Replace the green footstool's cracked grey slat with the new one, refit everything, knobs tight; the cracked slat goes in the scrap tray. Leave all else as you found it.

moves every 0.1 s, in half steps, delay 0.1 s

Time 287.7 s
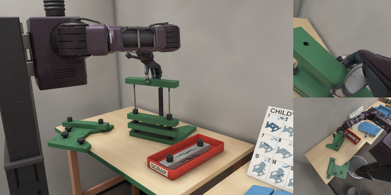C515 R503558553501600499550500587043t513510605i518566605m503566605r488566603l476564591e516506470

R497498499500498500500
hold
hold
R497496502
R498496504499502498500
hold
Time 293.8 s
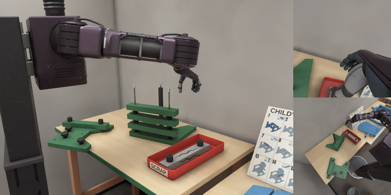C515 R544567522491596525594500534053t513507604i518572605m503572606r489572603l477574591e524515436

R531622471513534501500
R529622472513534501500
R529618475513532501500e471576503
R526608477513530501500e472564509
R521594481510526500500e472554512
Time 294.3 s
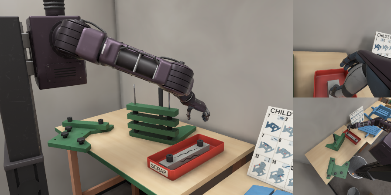C515 R553598515498593538600500506053t513507604i518572605m503572606r489572603l477574591e519534433

R514578485507518500500e474546515
R509562492504512499500e479536515
R502534496
hold
hold
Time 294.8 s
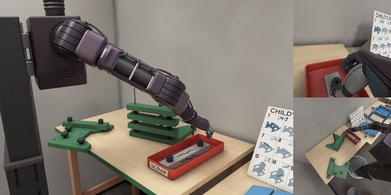C515 R556613512502591542600500494053t513507604i518572605m503572606r489572603l477574591e514545437

R498498501
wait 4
R499498503
hold
hold
hold
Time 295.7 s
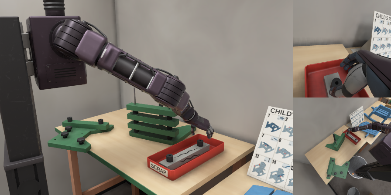C515 R556613513503591542600500494053t513507604i518572605m503572606r489572603l477574591e514545437

R497514499t500506500i500494500m500494499r501494500l499493500
R499530498t500512500i500488500m500488499r501488500l499487500
R499538498t500512500i500488500m500488500r500488500l500488500
R500534500t500511500i500488500m500488500r500487499l500488500
R497530502t500510500m500490500r500494499l500495500
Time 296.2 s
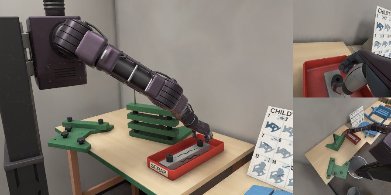C515 R557619512502591542600500494030t513518605i518560605m503560605r489560603l477561592e512547439

R498522501t500506500i500495500m500494500r500494500l500495500
R497514499500502500500t500500499i500499500m500500499r500495500l500495500
Rt500505498i500497499m500499499
Rt500510497i500495498m500498499
Rt500512497i500495498
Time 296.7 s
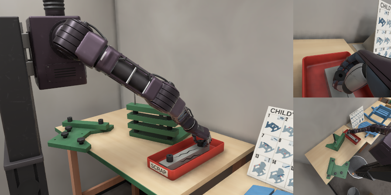C515 R556623512503591542600500493022t513521604i518555605m503556605r490551602l477552592e509550441

Ri499494498m501496499r500499500
Ri499494499
Rr500499500
R498494501
R498484501
R498470501
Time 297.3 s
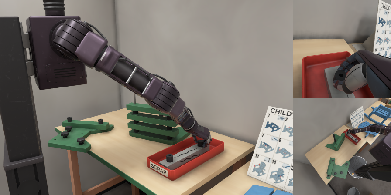C515 R556623512503591542600500493020t513522604i518555605m504556605r490550602l477552592e510550441

R498460501e517476483
R497464499
R497478499
hold
hold
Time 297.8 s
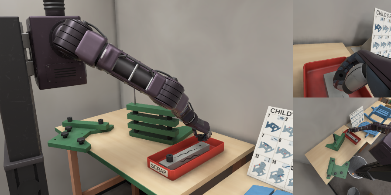C515 R556616512503591542600500493020t513523604i518555605m504556605r490550602l477552592e513546438

hold
R488468511500492500500
R476434519500484500500
R468406524499476498500e529450472
R462394526499474498500e531442478
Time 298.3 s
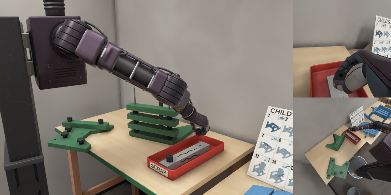C515 R554607515500591542600500501020t513523604i518555605m504556605r490550602l477552592e514543436

R460386530500472500500e530436484
R457382532500470500500e527434486
R457380532500470500500e524432493
R457382532499470498500e521432495
R453382535499470498500e518432505
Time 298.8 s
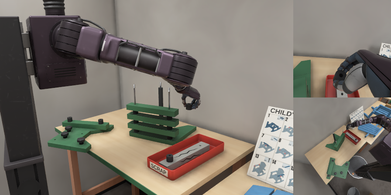C515 R543578522491591541597499525020t513523604i518555605m504556605r490550602l477552592e522527431

R447386539500468500500e515434514
R433402551498466501500
R420424560498466501500
R407450569499468498500
R399472575501468497500e493488571
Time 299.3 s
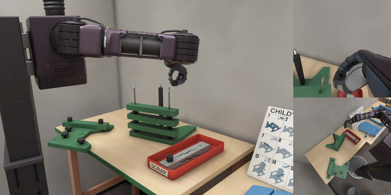C515 R527554534480591536586499551020t513523604i518555605m504556605r490550602l477552592e525513437

R393490577500470500500e489492578
R394498576500470500500e482498583
R395500577500470500500t502510498m500495498e476502585
R395498577502472499500e470502587
R399500572502474499500e467502582
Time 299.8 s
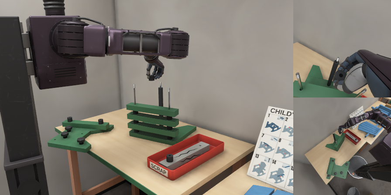C515 R501552553472592529569498572020t513523604i518555605m504556605r490550602l477552592e521511457

R411502564502474499500
R428508550500478500500
R444518539500482500500
R467526523500488500500
R488530508
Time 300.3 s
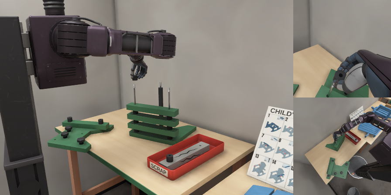C515 R482555566468592523554498584020t514522604i517555605m503556605r490550602l477552592e513512474

R497520499
Rt499510498m500496499
hold
hold
hold
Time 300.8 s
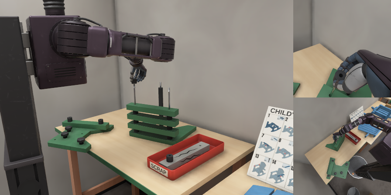C515 R481558566467592523553498585020t513523604i517555605m503556605r490550602l477552592e512515475

hold
R499500498
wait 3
R497500499
R496500501
R494502499502500499500
R496506501
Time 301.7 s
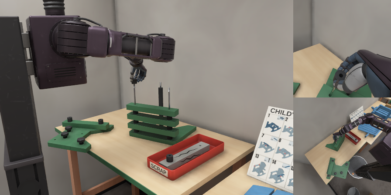C515 R481558566468592523553498585020t512523604i517555605m503556605r490550602l477552592e512515474

R497508499
R497508499
R499508498
R499510498
R498510501
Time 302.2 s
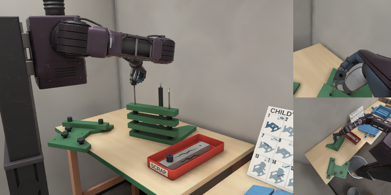C515 R481560566468592523553497585020t512523604i517555605m503556605r490550602l477552592e512517474

R498510501
R497506499
hold
R497500499
hold
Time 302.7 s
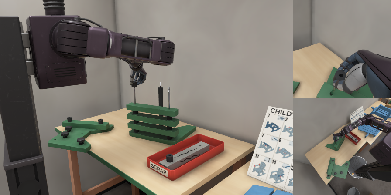C515 R481562566468592523553497585020t512523604i517555605m503556605r490550602l477552592e511518474

hold
R498516501
R497532499e495514503
R497548499t502510498i500493498e494524499
R497556499e492532498
R499564498e489540498
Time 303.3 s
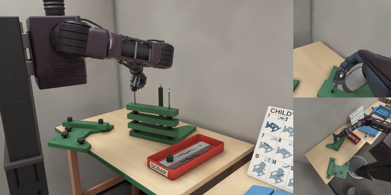C515 R481570566468592523553497585020t513523604i518555605m503556605r490550602l477552592e511521474

R497564499
R497558499
R497548499
R497536499e487536495
R497526499e487534495
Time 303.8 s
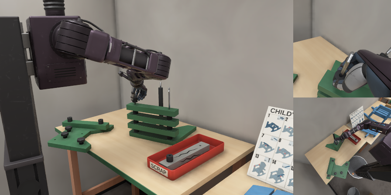C515 R481584566468592523553497585020t513523605i518555605m503556605r490550602l477552592e507531474

R497514499e492520496
R497504499t500509497e497506499
Re500502500
hold
hold
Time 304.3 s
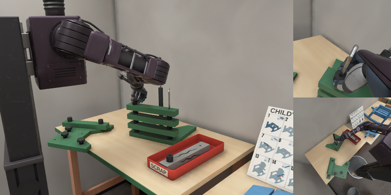C515 R481587566468592523553497585020t513523604i518555605m503556605r490550602l477552592e506535473

Rt500505499i500497499m500498499
Rt500500501i500500501m500499500
Rt500498500i500502500m500502500r500502500l500502500
Rt500496500i500504500m500504500r500505500l500505500
Rt500490499i500511499m500511499r500512500l499515500
Rt500486500i500516500m500514500r500516501l498519500
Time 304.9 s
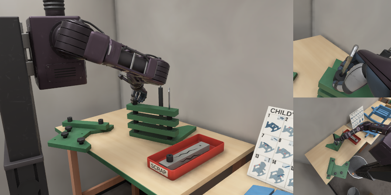C515 R481587566468592523553497585027t513519604i518558606m503559605r490553602l477555592e506535473

Ri500512500l500515500
Rr500511500
hold
Rl501501500
hold
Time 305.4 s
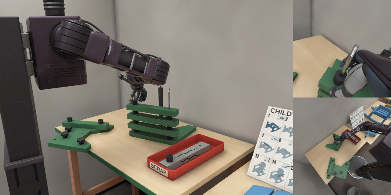C515 R481587566468592523553497585053t513507604i518572606m503572605r490571602l477573592e506535473

R500498500
R500492500
R502486496
R507478493
R514468488
R520460484
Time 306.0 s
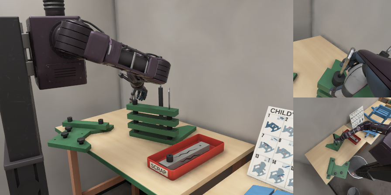C515 R482584565468592524553497585053t513506604i518572606m503572605r490572602l477574592e507534472

R527454479
R531470464
R531500440498504501500
R531530415499508503500e527518420
R534544398499510503500e525526402
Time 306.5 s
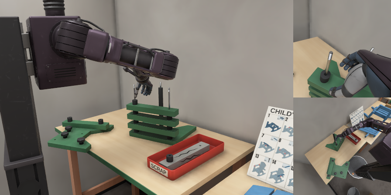C515 R489577557468592524554497584053t513506604i518572606m503572605r490572602l477574592e514530464

R537548389501512502500e518528390
R541552384500512500500e511528383
R542552381498512501500e504520380
R542552381498512501500
R542552381499512503500
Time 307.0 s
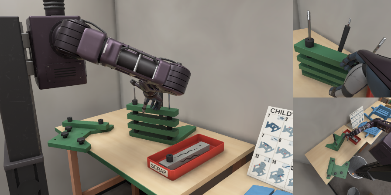C515 R499589530469591527562498578053t513506604i518572606m503572605r490572602l477574592e518536436

R542552381499512503500
R540552382498512501500e476496392
R539550385498512501500
R538550391498510501500
R535544400499510503500
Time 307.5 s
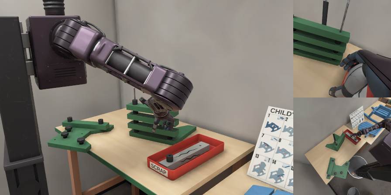C515 R511602499471591530570499571053t513506604i518572606m503572605r490572602l477574592e513537407

R529540419500508500500
R521540442500506500500
R512534465
R507518485
hold
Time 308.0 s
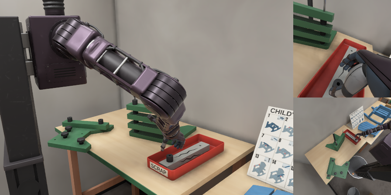C515 R518613480472590532575500567053t513506604i518572606m503572605r490572602l477574592e507537395

hold
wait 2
R498498501500502500500
R498498504
hold
R498500504
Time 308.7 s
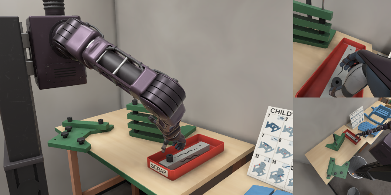C515 R518613480472591532575500566053t513506604i518572606m503572605r490572602l477574592e506538395

hold
hold
R500516500t500507500i500495500m500494500r500494500l500495500
R502530499t500513500i500489500m500488500r500488500l500489500
R500538500t499512500i500489500m500488500r500488500l500490500
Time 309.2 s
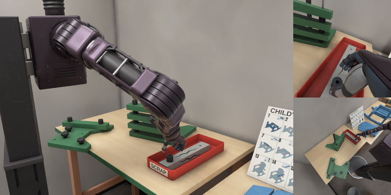C515 R518615480472591532575500566047t513510604i518569606m503569606r490569602l477571592e506538395

R501536502t500511500i500487500m500487500r500487500l500490499
R500530500t500510500m500494500r500494500l500490500
R498522501i500493500m500494500r500494500l500496500
R498514501t500500499i499497499m500498499r500494500l500493500
Rt500504498i499494498m501497499
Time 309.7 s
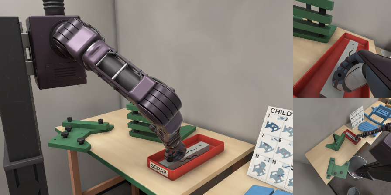C515 R519623480472590532575500566022t513522605i518557606m503556606r489554603l477557592e505543397

Rt500509497i499493498m501497499
Rt500512497
Rt500512497m500497499r500499500l500498500
Ri500494498m500496499
hold
R498494501
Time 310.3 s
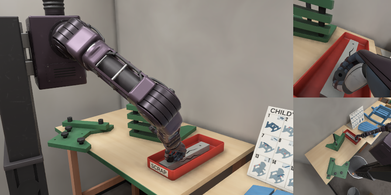C515 R519623480472591532575500566021t513522604i518555605m503555605r490549603l477551592e504544398

R498484501
R498472501t500509498
R498460501t500507499i499495499m500496499
R500464500e514470493
R498480501m500497499e510480498
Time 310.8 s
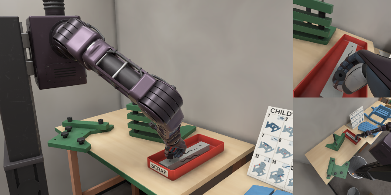C515 R519618480472591532575500566021t513521604i518555605m503555606r490549603l477550592e505541396

Rt501508498i500496499e504492499
hold
hold
R500470517499496498500
R502438535499494498500
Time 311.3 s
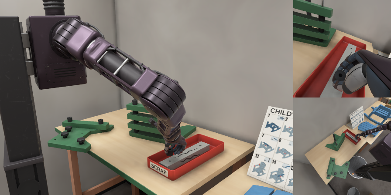C515 R519616480472591532575500566021t513521604i518555605m503555606r490549603l477550592e507538396

R504414548499492498500
R503404554500492500500t501509498i499494499m500496499
R504394558500490500500t501511497m500496498
R505392560499490498500i499493498
R503390561499490498500
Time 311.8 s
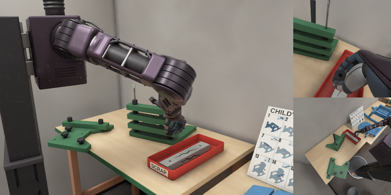C515 R520595491471591530571499571021t513522604i518555606m503555606r490549603l477550592e515527401

R503388564499490498500i500493498e534428545
R503390561499490498500e529424546
R506390561499490498500t500509498i500494498e524422549
R505392567501490497500t500507499i500495499e520426554
R504400575501490497500
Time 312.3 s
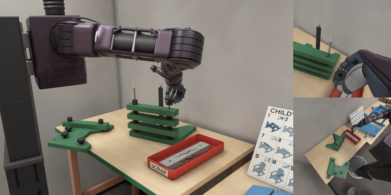C515 R521567506470592526564499576021t513522604i518555606m503555605r490549603l477550592e523509412

R505420591500488500500m501497499
R509442604500488500500i499496499
R508472606501490497500
R508494599501492497500
R504522573501494497500t501510497i500495498
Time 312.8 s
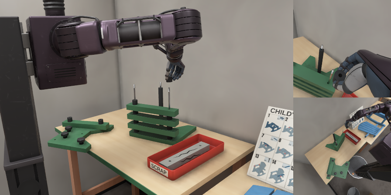C515 R523549529469592523557498582021t512521604i518555606m503555605r490549603l477550592e525497433

R502538545502494499500t501511497i500494498m500496499
R500544517t501512497
R499536506t501507499i499495499m500496499
R497522499
hold
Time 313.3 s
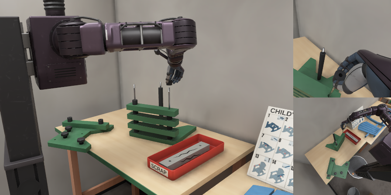C515 R524557540468592522553498585021t513522604i518555605m503556605r490549603l477550592e524503445

Rm500497499
hold
hold
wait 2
Re501492502
hold
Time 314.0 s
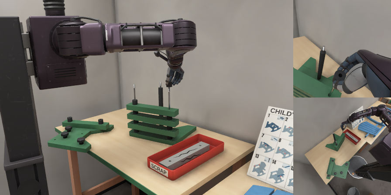C515 R524558540469592522553498585021t513521604i518555605m503555605r490549603l477550592e524504445

R496498501
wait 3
R497500499
R496502501
R496506501
R497506502
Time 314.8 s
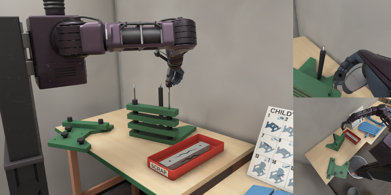C515 R524559540469592522553498585021t513521604i518555605m503555605r490549603l477550592e524503445

R497506502
R497506502
R496508501
R497508499
R497508499
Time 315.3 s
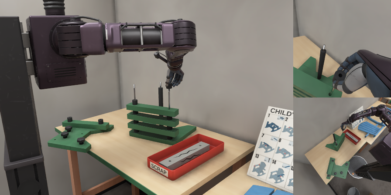C515 R524561540469592522553498585021t513521604i518555605m503555605r490549603l477550592e524505445

R498508501
hold
hold
Rt500508498i500496499
hold
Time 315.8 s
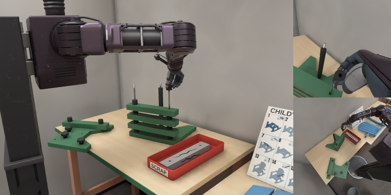C515 R524562540469592522553498585021t513521604i518555605m503555605r490549603l477550592e524506445

hold
R496516501
R496534501
R496550501
R498558501
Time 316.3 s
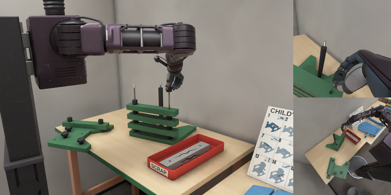C515 R524565540469592522553498585021t513521604i518555606m503555605r490549603l477550592e524508445

R498562501
R498562501e494534512
R496556501
R496546501
R497536499
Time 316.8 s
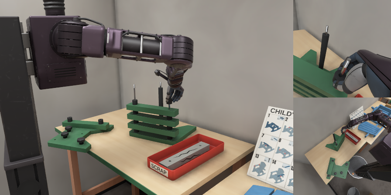C515 R524581540468592522553498585021t513521604i518555606m503555605r490549603l477550592e523517448

R497526499
R498514501
hold
hold
hold
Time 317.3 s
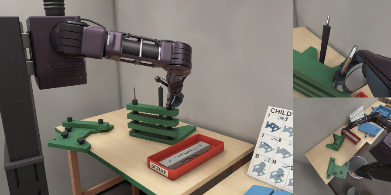C515 R524586540469592522553498585021t513521604i518555606m503555605r490549603l477550592e522521449

Rt500504499i500498499m500498499
Rt500501500i500499500m500499500
Rt500498500i500502500m500502500r500502500l500502500
Rt500496500i500504500m500505500r500505500l500505500
Rt500490500i500512500m500512500r500516500l500514500
Rt500479500i500522500m500518500r500528500l499527498
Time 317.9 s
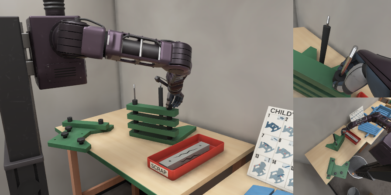C515 R524586540469592522553498585026t512519604i518557606m503558605r490551603l477552592e522521449

Rt500479500i500522500m500522500r500526500l498525497
Rr500518499l500517496
hold
hold
Rl500501500
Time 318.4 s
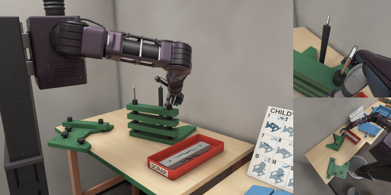C515 R524586540469592522553498585074t512496604i518582606m503582606r489582602l477582589e522521449

R496498501
R497492499
R501486497
R507476495
R512468489
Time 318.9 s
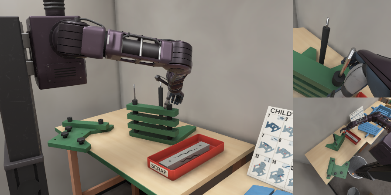C515 R524585540469592522553498585075t512495604i518582606m503583606r489583602l477583588e522520448

R519460485
R525454480
R522442482e509458482
R512424492
R502410499
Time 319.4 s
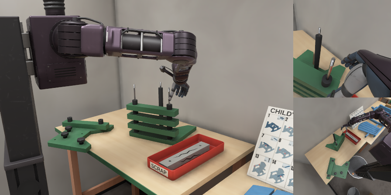C515 R530573536469592523553497585075t512495604i518582606m503583606r489583602l477583589e524513443

R496408501
R496426501
R498462501
R497490502
R497500502
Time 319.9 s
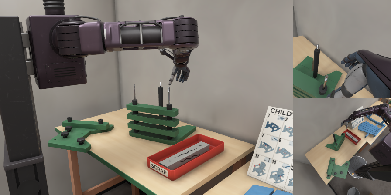C515 R530556535469592522553497585075t512495604i518582606m503583606r489583602l477583589e525502440

hold
B500500501
B499502507
B497506518
B494510531
B491513544
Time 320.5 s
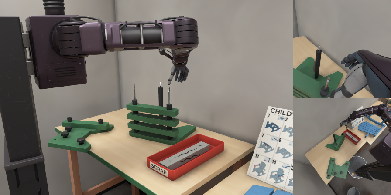C515 R528556538468592522551497586075t512495604i518582606m503583606r489583602l477583589e525502444

B489516554
B487520564
B485522570
B484522575
B484523578
